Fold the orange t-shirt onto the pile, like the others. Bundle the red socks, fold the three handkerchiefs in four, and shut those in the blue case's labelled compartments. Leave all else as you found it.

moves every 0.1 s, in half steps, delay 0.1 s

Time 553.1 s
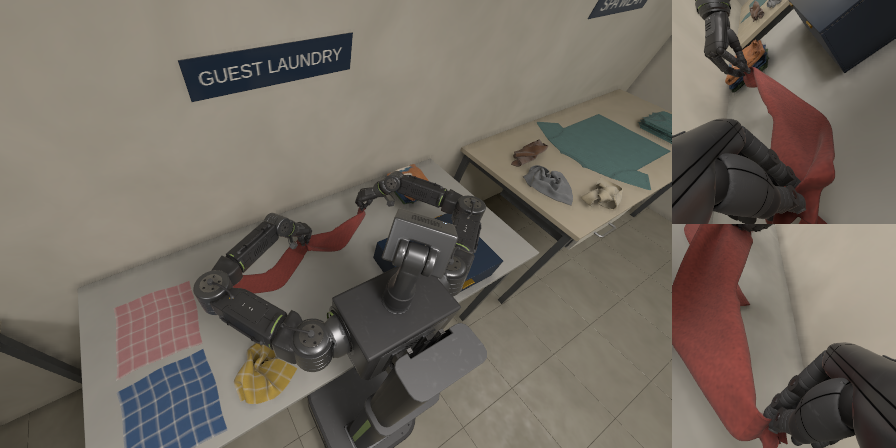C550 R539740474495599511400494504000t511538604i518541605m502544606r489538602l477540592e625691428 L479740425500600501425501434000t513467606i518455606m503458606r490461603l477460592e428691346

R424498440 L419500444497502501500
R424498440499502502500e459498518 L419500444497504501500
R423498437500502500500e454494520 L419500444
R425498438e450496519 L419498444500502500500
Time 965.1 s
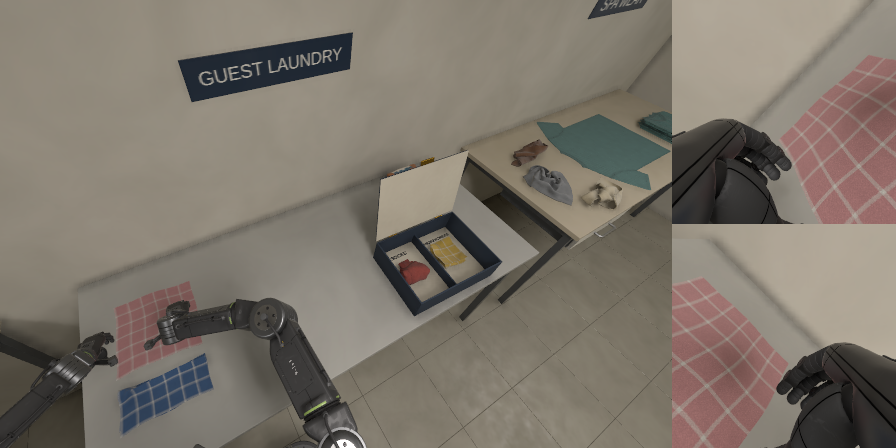C550 R386745347497600506448493585048t512509604i518570605m504569606r489571602l477572592e473679323 L341746323497600507543508410048t513491604i518431606m503430605r490430602l477428592e347674230

R509500489 L507500488e499498497 B506500500
R511500488 L510500487e500492493 B508500500
R513498482 L513496482e497496489 B510500500
R514498476 L516498477e496500484 B511500500
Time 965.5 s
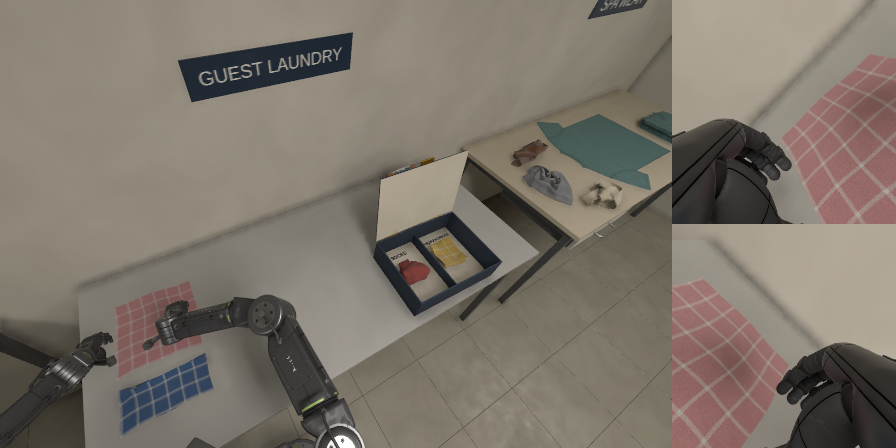C550 R386745348497600506448493585048t512509604i518570605m504569606r489571602l477572592e472678325 L340746323497600507543508410048t513491604i518431606m503430605r490430602l477428592e346673230

R516498472 L518498473 B512500500
R519498472 L517498471 B513500500
R520498470 L518498469 B515500500
R521498468 L521498468 B516500500
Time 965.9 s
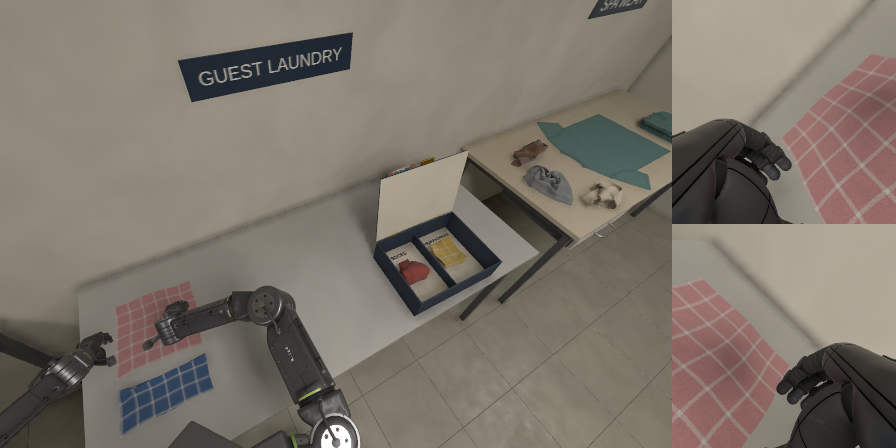C550 R385745348497600506448493585048t512509604i518570605m504569606r489571602l477572592e471677330 L340746323497600507543508410048t513491604i518431606m503430605r490430602l477428592e343673230

R520498465 L522500466 B516500500
R520500465 L523500465 B516500500
R521498464 L524498463 B517500500
R523498465 L521498464 B517500500
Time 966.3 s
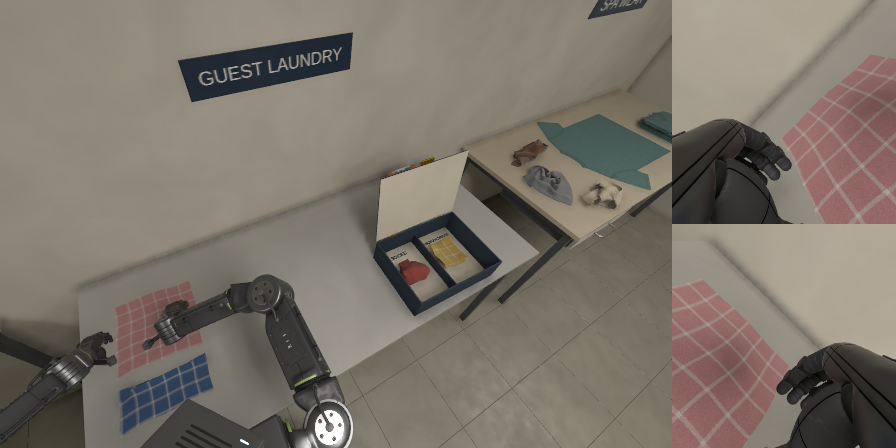C550 R385745348497600506448493585048t512509604i518570605m504569606r489571602l477572592e470676337 L340746323497600507543508410048t513491604i518431606m503430605r490430602l477428592e338674231

R523500465e508488502 L522498466 B517500500
R522500466 L522498466 B516500500
R522498466500500500500 L522498466 B515500500
R521498468 L518498469 B514500500
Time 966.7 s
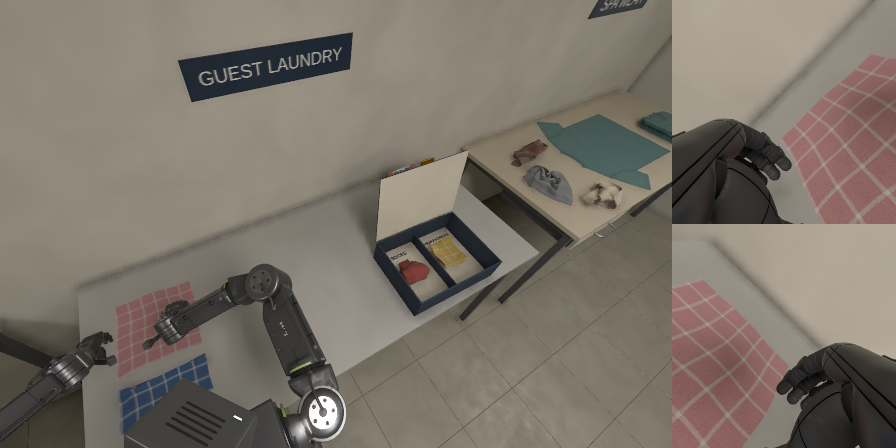C550 R385745348497600506448493585048t512509604i518570605m504569606r489571602l477572592e467674345 L340746324497600507543508410048t513491604i518431606m503430605r490430602l477428592e333675231

R519498472 L517498471e499498481 B513500500
R515500474 L517498475 B512500500
R515498479 L516500477 B511500500
R512498479 L514498480 B509500500
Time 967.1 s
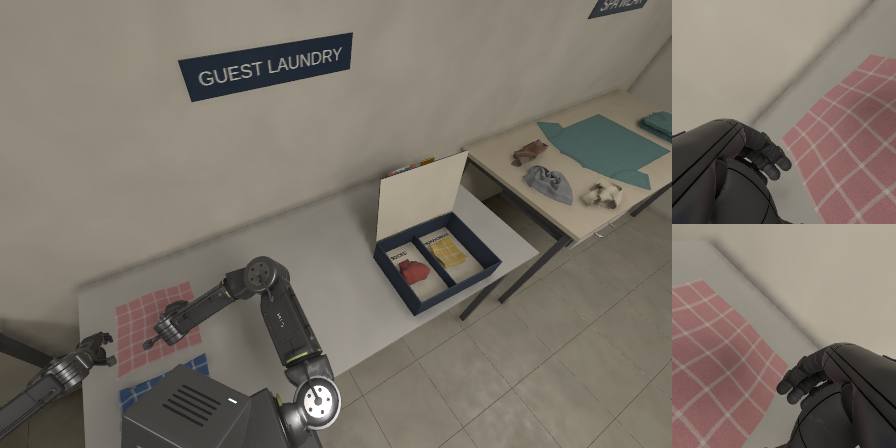C550 R385745348497600506448493585048t512509604i518570605m504569606r489571602l477572592e466673348 L340746323497600507543508410048t513491604i518431606m503430605r490430602l477428592e331675232

R512498484 L512498484 B507500500
R510498487 L510498487 B505500500
R508498491 B503500500
L505498496
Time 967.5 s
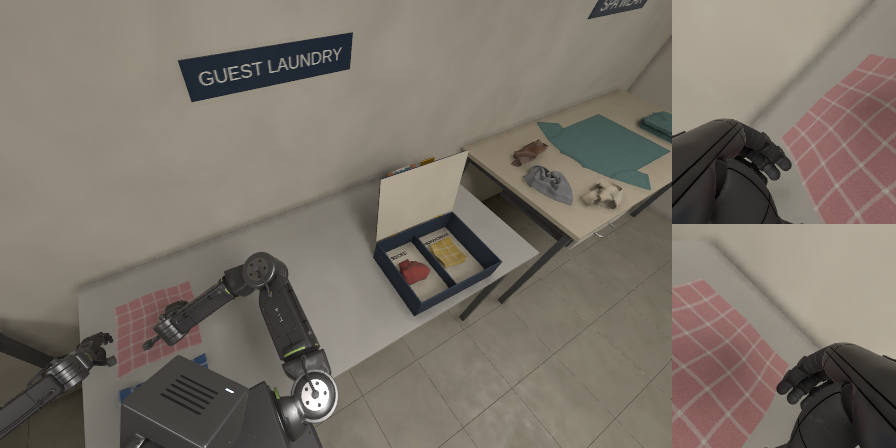C550 R386745348497600506448493585048t512509604i518570605m504569606r489571602l477572592e464673352 L340746323497600507543508410048t513491604i518431606m503430605r490430602l477428592e330676232

hold
hold
hold
hold
R498508508 L499506509
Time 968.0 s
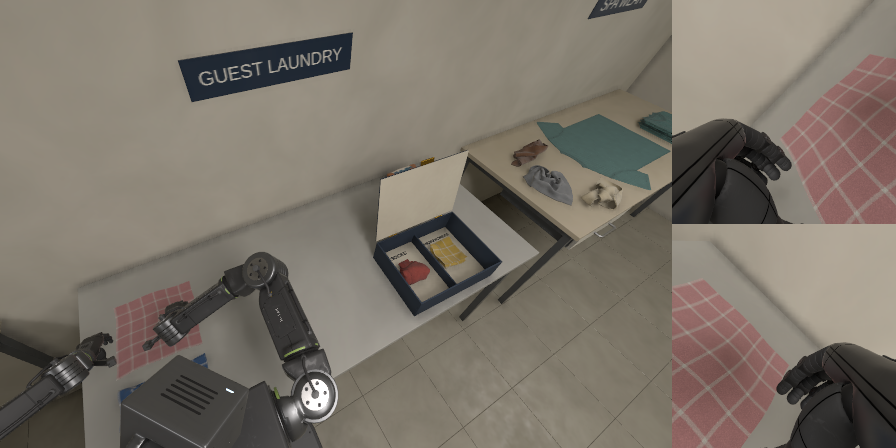C550 R386745347497600506448493585048t512509604i518570605m504569606r489571602l477572592e464673352 L341746323497600507543507410048t513491604i518431606m503430605r490430602l477428592e330676232

R492516518498502499500 L493516519498500499500e499514522
R484530532 L486530536497502498500
R480540542497504498500 L482540547495502497500
R477546547496504500500 L480544555
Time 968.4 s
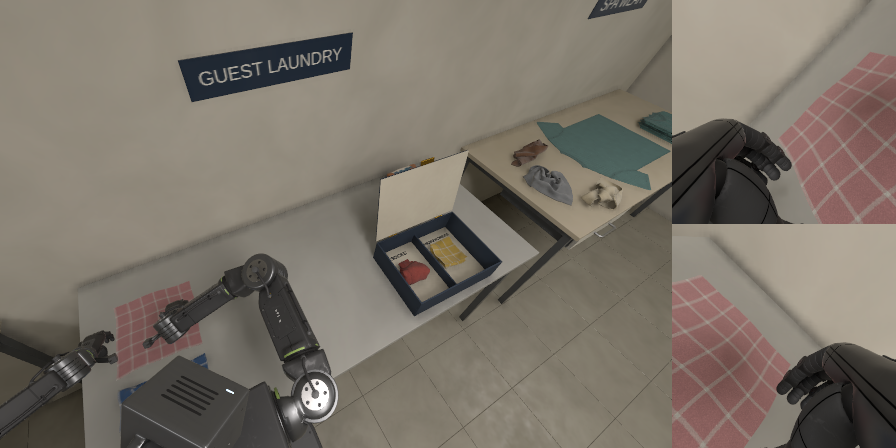C550 R384749351498600505449494586048t512509604i518570605m504569606r489571602l477572592e463677351 L339749327498600505542506410048t513491604i518431606m503430605r490430602l477428592e330678238

R476548549496506500500 L479544557496500500500
R475548548496504500500e478538487 L479544557496502500500
R476546546497504498500 L478544554496502500500
R479544541 L482544547
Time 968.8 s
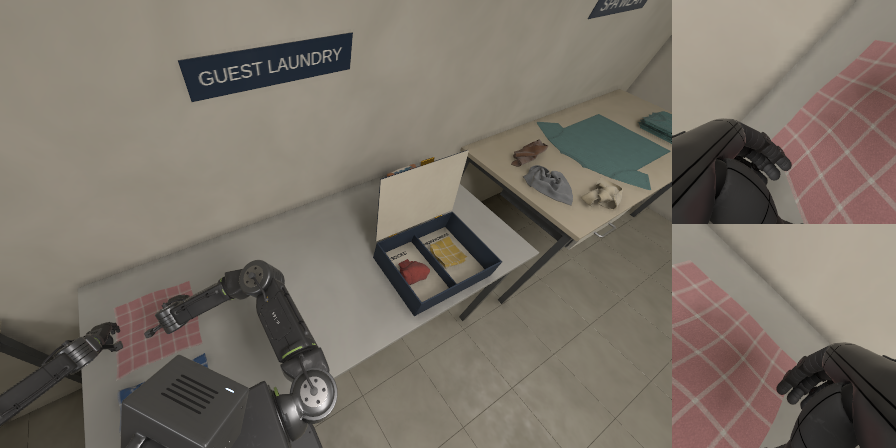C550 R379757359499600502451498587048t512509604i518570605m504569606r489571602l477572592e461682350 L335757336499600502542502409048t513491604i518431606m503430605r490430602l477428592e331680247

R483544534498502499500 L485544538498500499500
R490542522 L490540524
R495540516499502502500 L494538515
R497538510 L497538510
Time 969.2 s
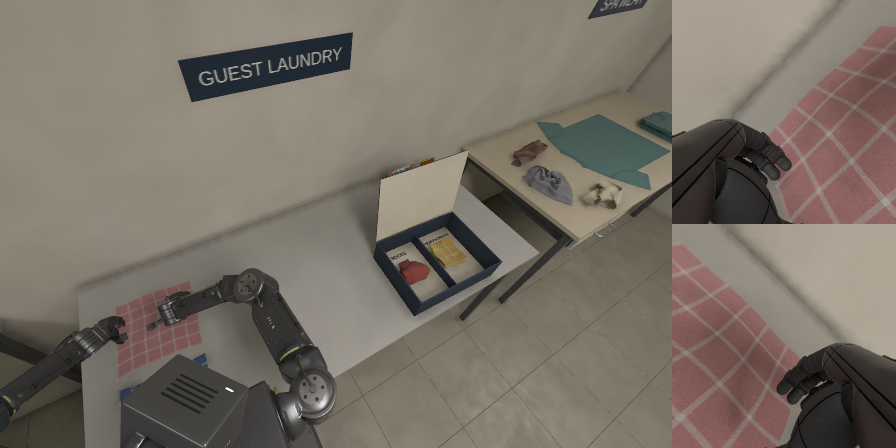C550 R376766365501600500452500588048t512509604i518570605m504569606r489571602l477572592e456690347 L332766344500600500541500409048t513491604i518431606m503430605r490430602l477428592e333684257

R498536508 L498536508
R500530504502500501500e494534490 L500528504
R502522501e500532493 L501522503
R503516499 L503514499
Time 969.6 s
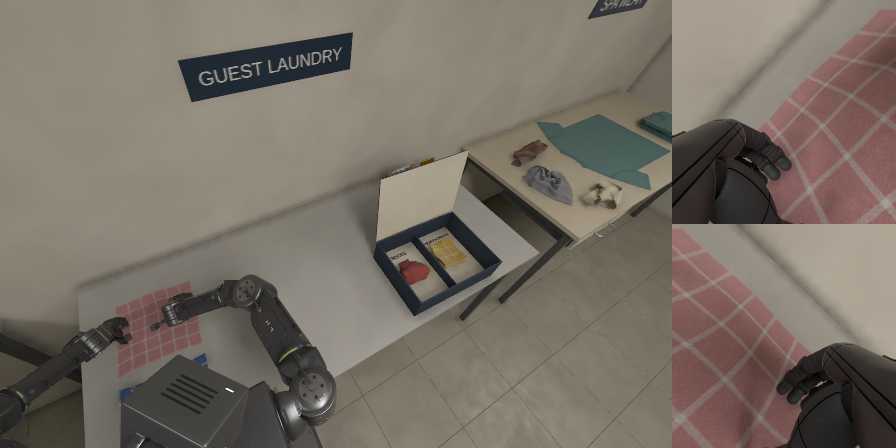C550 R375771367500600500452500588048t512509604i518570605m504569606r489571602l477572592e455694346 L331771345500600500541500409048t513491604i518431606m503430605r490430602l477428592e334687260

R503514499 L503514499
R503512499 L503510499
R503508499e500516496 L503508499
Rm500501500e504514498
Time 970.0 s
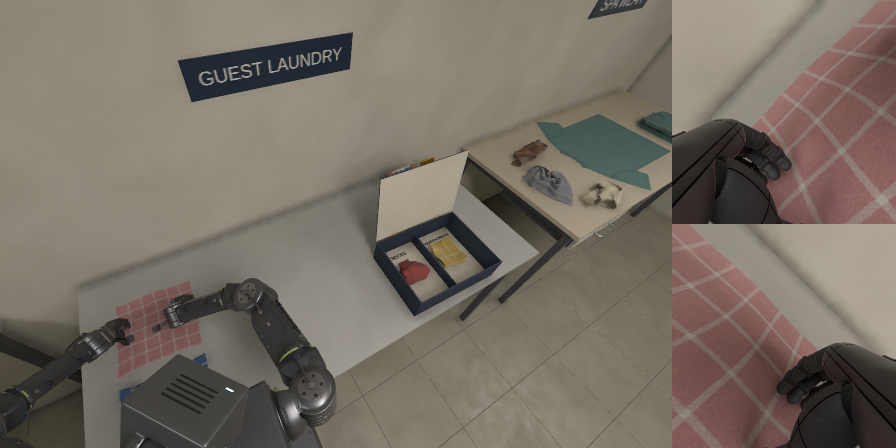C550 R375774367500600501452499588048t512509604i518570605m504569605r489571602l477572592e456698345 L331774345500600501541501409048t513491604i518431606m503430605r490430602l477428592e335689260

hold
hold
hold
Rt500505500i500495500m500495500r500495500l500495500 Lt500494500i500504500m500505500r500505500l500506500
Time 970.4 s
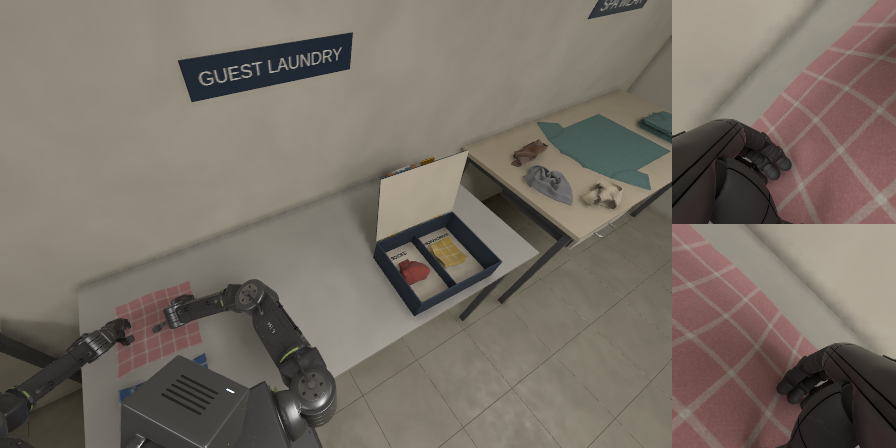C550 R375774367500600501452499588048t512509604i518570605m504569605r489571602l477572592e456699345 L331774345500600501541501409048t512491604i518431606m503430605r490430602l477428592e335689261

hold
Ri500495500r500495500 Li500505500m500505500r500505500
Rt500505500i500495500m500495500r500495500l500496500 L501502498t500495500i500505500m500505500r500505500l500505500
Ri500495500m500495500r500494500l500496500 Li500506500m500505500r500505500l500506500
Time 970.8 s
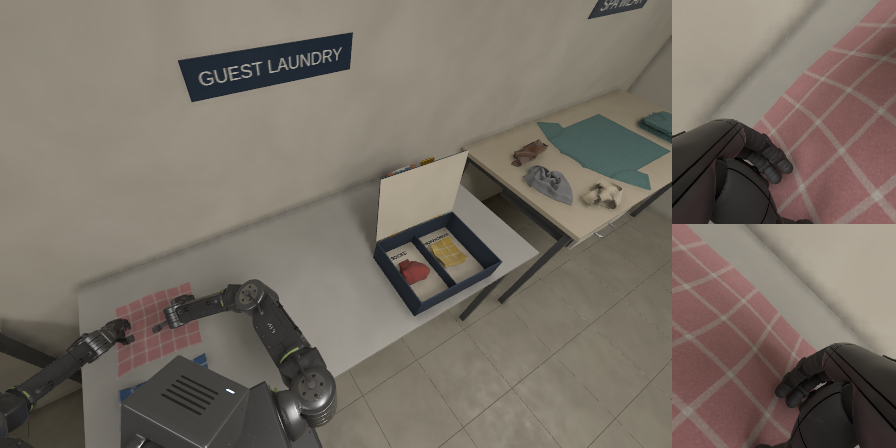C550 R375774367500600501452499588039t512513604i518565605m504564605r490565603l477566592e456699345 L331774345500600501541501409039t512487604i518435606m503436605r490435602l477434592e335689261

Rt500504500i500495500m500495500l500496500 Lt500496500i500506500m500505500r500505500
Rt500504500i500494500m500495500r500494500l500496500 Lt500496500i500506500m500505500r500505500l500505500
Rt500504500i500494500m500495500r500494500l500495500 Lt500496500i500506500m500505500r500505500l500505500
Rt500504500i500494500m500495500r500494500l500495500 Lt500495500i500507500m500505500r500505500l500505500
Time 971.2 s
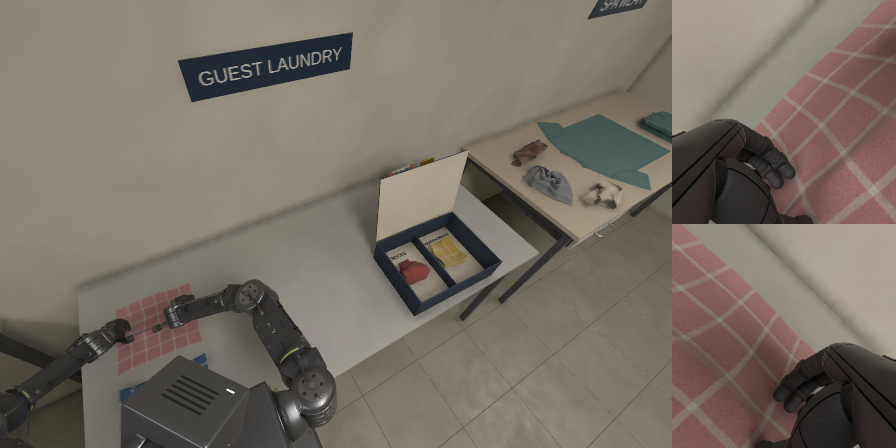C550 R375774367499600501452499588031t512516604i518560606m504558605r490558603l477561592e456699345 L331774345500600501541501409029t512483605i518441606m503442605r490442602l477441592e335689261

Rt500505500i500494500m500495500r500494500l500495500 Lt500495500i500507500m500505500r500505500l500505500
Rt500505500i500494500m500495500r500494500l500495500 Lt500495500i500507499m500505500r500505500l500505500
Rt500505500i500493500m500495500r500494500l500495500 Lt500495500i500508499m500505500r500505500l500505500
Rt500505500i500493499m500495500r500494500l500494500 Lt500495500i500507500m500505500r500505500l500505500
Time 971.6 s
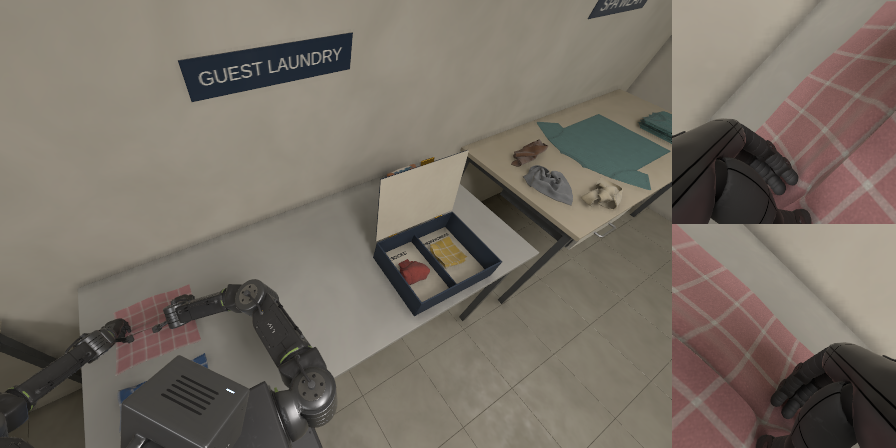C550 R375774367499600501452499588022t513520604i518555606m504553605r489552603l477555592e456699345 L331774345500600501541501409019t512479605i518448606m503447605r490447602l476447592e335689261

Rt500505500i500493499m500495500r500494499l500494500 Lt500495500i500505500m500505500r500505500l500505500
Rt500505500i500493499m500495500r500494499l500494500 Lt500494500i500506500m500505500r500505500l500505500
Rt500505500m500495500r500494500l500494500 Lt500494500i500507499m500505500r500505500l501505500
Rt500505500i500496500m500495500r500495500l500494500 Lt500494500m500505500r500505500l501505500
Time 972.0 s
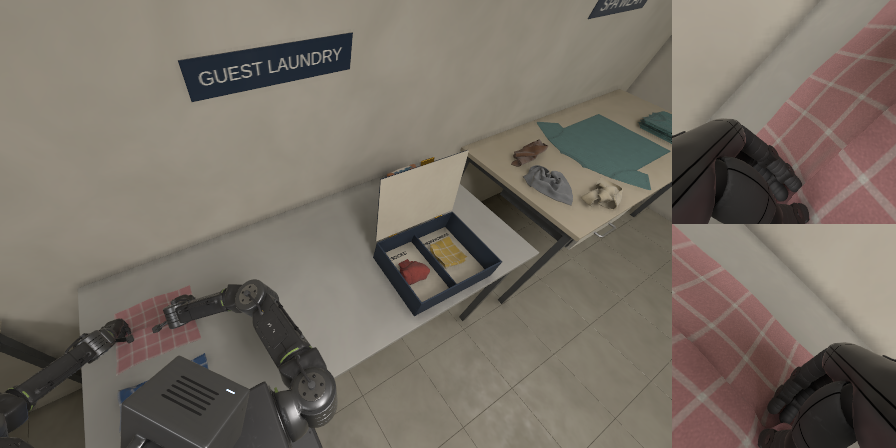C550 R375774367500600501452499588009t513525605i518546605m504546605r489544602l476547592e456699345 L331774345500600501541501409007t513474605i518455606m503453605r490453602l476453592e335689261

Rt500506500i500496500m500495500r500495500l501494500 Lt500493499i500506498m500506499r500506500l501505500
Rt500506500i500496500m500495500l501494500 Lt500492499i499506498m500506499r500506500l500505500
Rt500507500i500495500m500494500 Lt500497499m500506499r500505500l500504500
Rt500507500i500495499 Lt500493498i499503499m500501499
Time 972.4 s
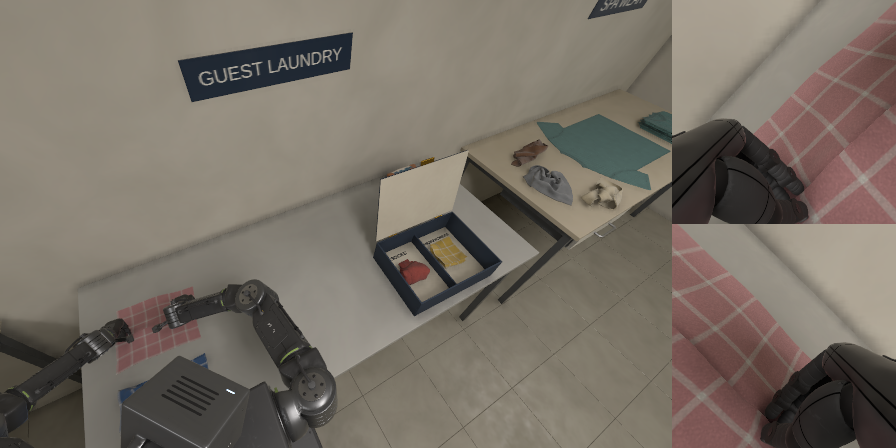C550 R375774367500600501452499588002t513528605i518543606m504542606r489539602l477541592e456699345 L331774345500600501541501409003t513473606i518457606m503458606r490460603l477459592e335689261

Rt500504499i500496499m500498499 Lt501487496i499506498m501503498
Rt500511497i499496498m500496498 Lt501483495i499507497m501503498
Rt501516495i499494498m500495498
Rt501517495i499493497m500495498
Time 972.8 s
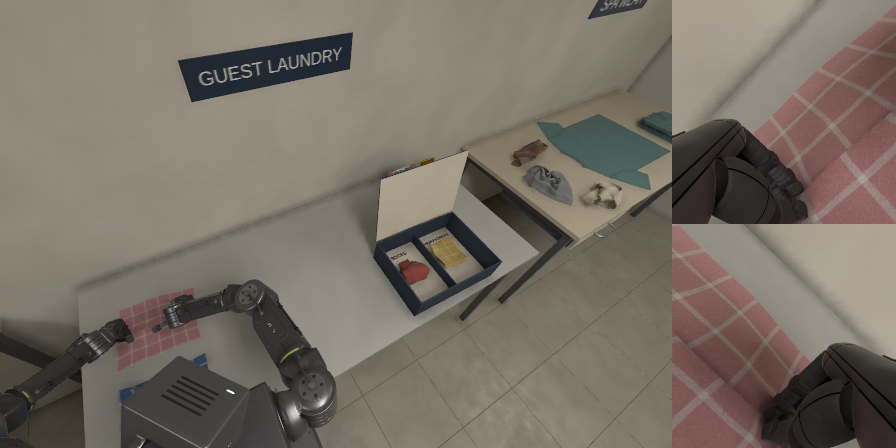C550 R375774367500600501452499588000t512530605i518541605m503540606r489539602l477540592e456699345 L331774345500600501541501409002t513472605i518457606m503457606r490461603l477460592e335689261

hold
hold
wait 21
Rt501509497i499498499m500499499r499503501l498503501 Lt501491497i499503499m500499500r499497501l499497501
Rt500493500i500512503m500515502r499513502l496514503 Lt500506500i500488502m499485502r498486502l496487503
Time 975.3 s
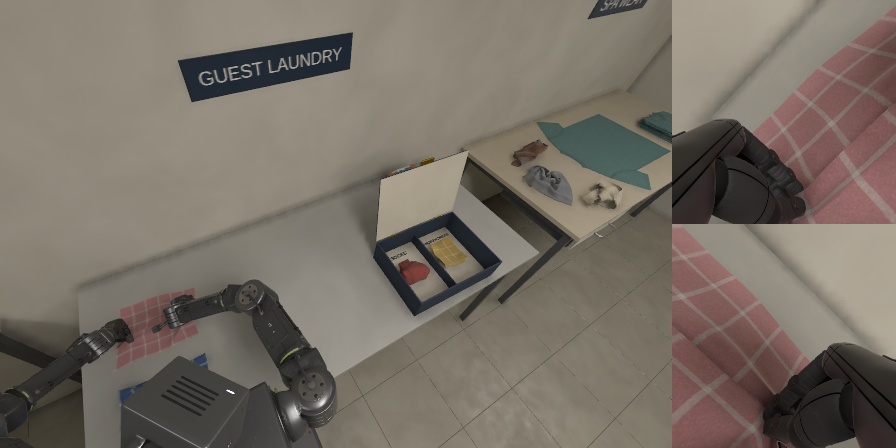C550 R375774367500600501452499588000t513533605i519540605m503540606r489539602l477540592e456699345 L331774345500600501541501409000t513470605i518458605m503458605r489461603l477460592e335689261

Rt500475501i501529503m500532501r498532502l497530501 Lt500523501i500472502m500473502r497467501l497470501
Rt499468500i500532501m500536500r499532500l502531499 Lt500530500i500470500m500471500r499465499l501466498
Rt499467498i499531499m501531498r500526498l503523497 Li500471498m501475499r501476498
Ri497530495m502521496r502512498l502511497 L502504501i500476495m501478497r503488498
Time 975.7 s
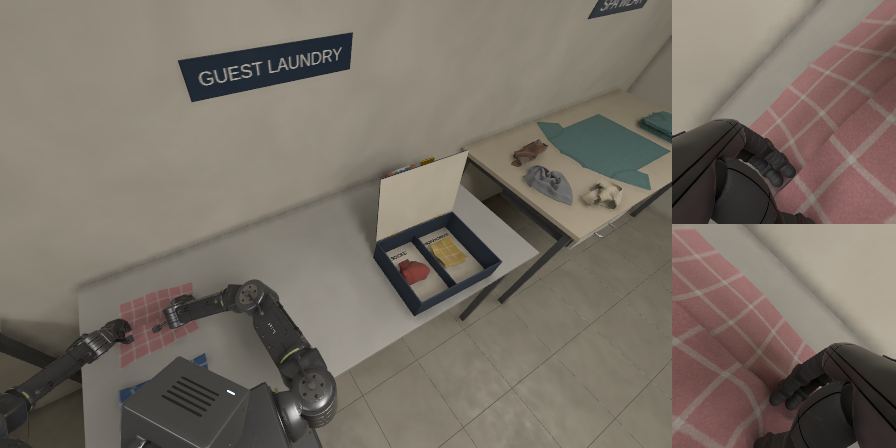C550 R375774367499600501452499588049t513509606i519566607m503573606r488572603l476571593e456699345 L331774345500600501541501409051t513494605i518430606m503430606r487427603l475426592e335689261

Rt500485497i498518496m501507498r502506499l501508497 Li500483495m501483497l502495498
Ri500504499m500499500 Lt500503500i500496500m500487498
Rt502496499i501496501l501503499 Li500505502m500499500
Rt501498500i501494502m499496502 Lt500502500i500508503m499506502
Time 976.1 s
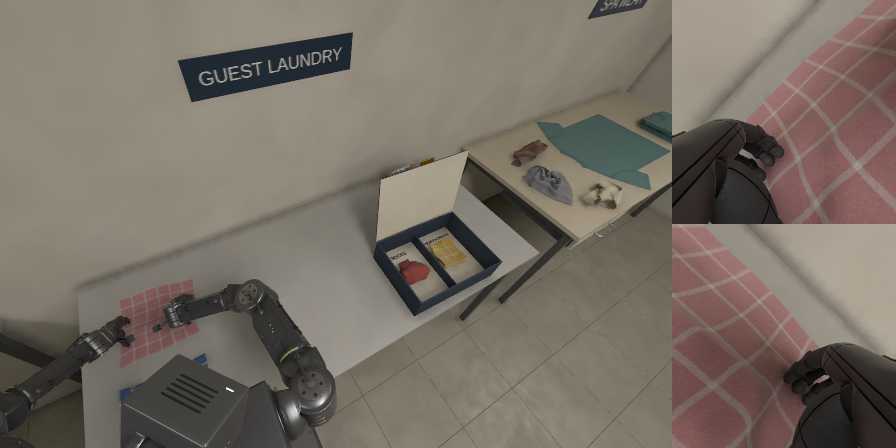C550 R375775367500600501452499588073t512495603i517582604m504580604r489577603l477578590e456699345 L331775345500600501541501409071t513499604i518416603m504414603r490423603l477422591e335689261

Rt500503501 Lm499508502
Rt499506502m500497502l500501500 Lm500506501
Ri500497501m500498501r500499500l500499500 Lt500498500i500501500m500501500r500501500l499500500
Rt500511501i500494500m500497500r500494500l500495501 Lt500489500i500505500m500502500r500504500l500503501
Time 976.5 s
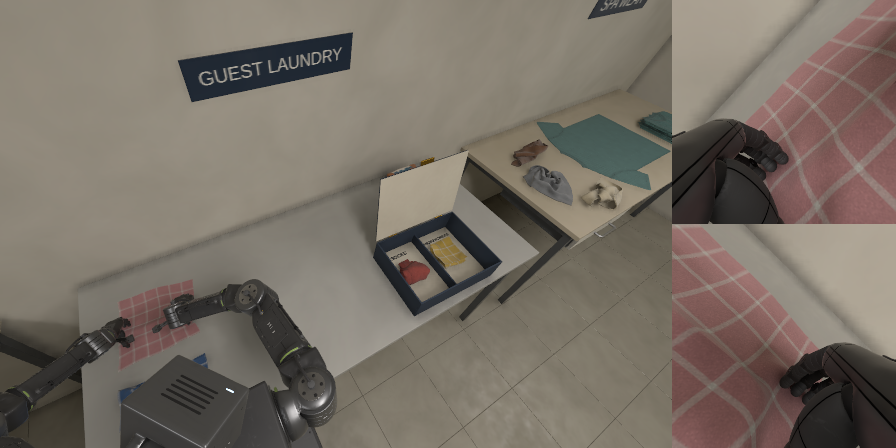C550 R375774367499600501452499588067t513498604i518577605m503579606r490577602l477579590e456699345 L331775345500600501541501409065t513500604i518423606m503421605r490423602l477423591e335689261

Rt500517501i500491501m500495500 Lt501481500i500509500m500504500
Rt501524499i500488499m500493499 Lm500505500r500504500l500502500
Rt501518499m500494499r500496500l500496500 Lt501489499i500506500m500506500r500505500l499503500
Rt500493500i500508500m500502500r500505500l500501500 Lt500514500i500493500m500499501r500496500l499494498
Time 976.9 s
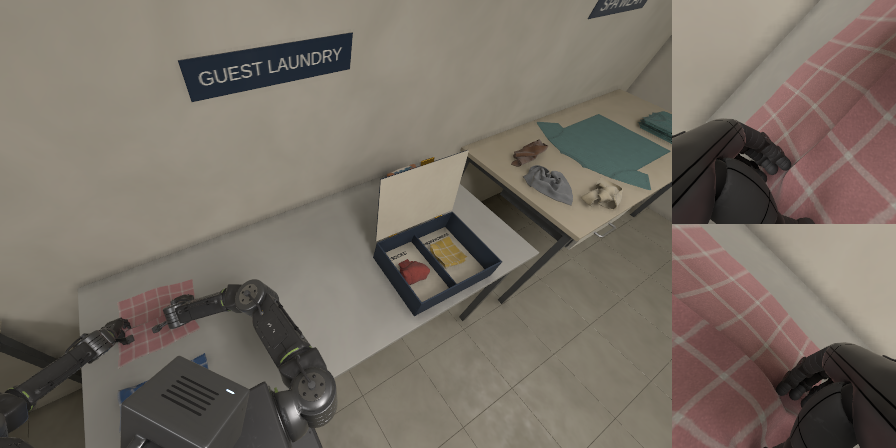C550 R375774367500600501452499588044t512513605i518566605m503573605r490572602l477573591e456699345 L331774345500600501541501409044t513484605i518431606m503425605r490427602l478428592e335689261

Rt500482499i500513500m500505500r500506500l500504499 Lt499520500l499494498
R503502499t500478499 Lt499522499i500491499l499492497
Rt500483498 L501500498t500515498i500497500m500497500
Rt501489498i500501500m500501500l500501500 Lt500506499i500499500
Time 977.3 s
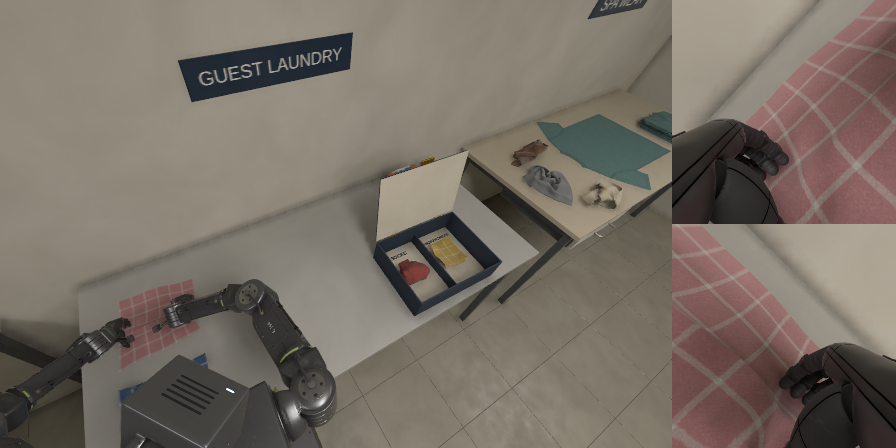C550 R375774367500600500452500588065t512500604i518577605m503577605r490577603l477576591e456699345 L331774345500600501541501409066t512503604i518423605m503425605r490423603l477424591e335689261

R503496499t500498500 L503494499t500496500l500497499
R503490499t500505501 L503490499t500493501m500498500
R503482499t500507502m500501501 L503482499t500493501e500484507
R504476498t500506501 L503476499m500501500e500482504
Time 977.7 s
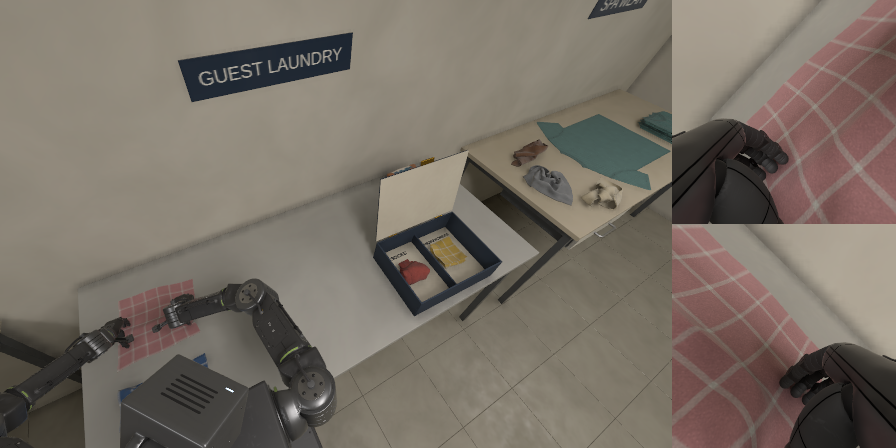C550 R375774367500600501452499588068t512497604i518577605m503577605r490577603l477577591e456699345 L331774345500600501541501409066t513501604i518423605m503422605r490423602l477422591e334689260

R504470498l500501500 L504470498m500501500
R503468499m500499500 L504468498
R503474499l500501500 L504472498
R503480499l500501500 L503480499
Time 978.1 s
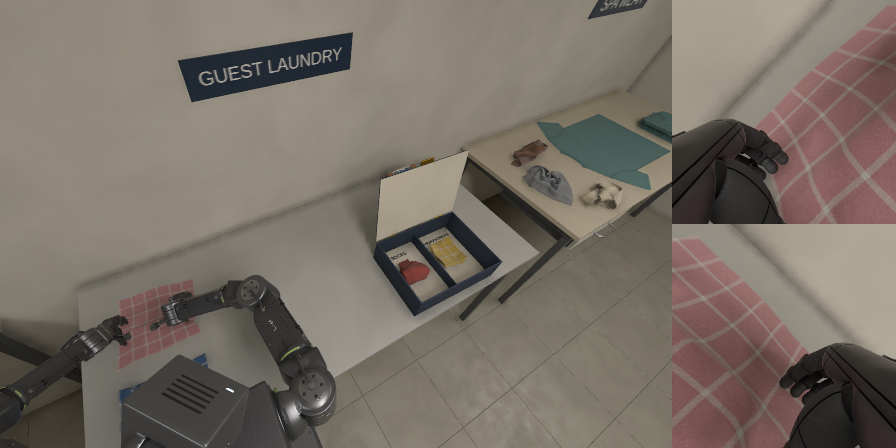C550 R375768367500600501452499588064t513501605i518577605m503578606r490577603l477578591e457696347 L331768345500600501541501409064t513499605i518423605m503422605r490423602l477421590e334685259

R503486499 L502486501
hold
hold
hold
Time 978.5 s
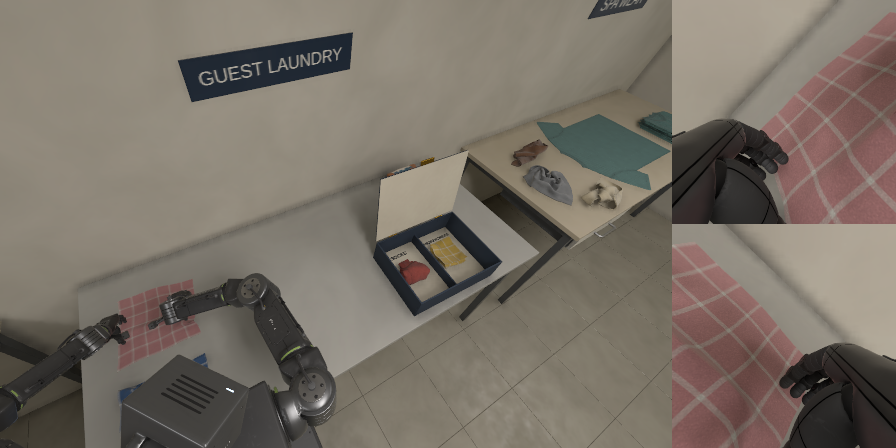C550 R375767367500600501452499588064t513501605i518577605m503577605r490577603l477578591e458695347 L331767345500600501541501409064t513499605i518423605m503422605r490423602l477421590e334684259

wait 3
R504500500 L505498499
hold
hold
R504498498
hold
hold
R497500505t500501500i500499500r500498500l500499501 L499502509498504499500t500498500i500501500m500501500r500501500
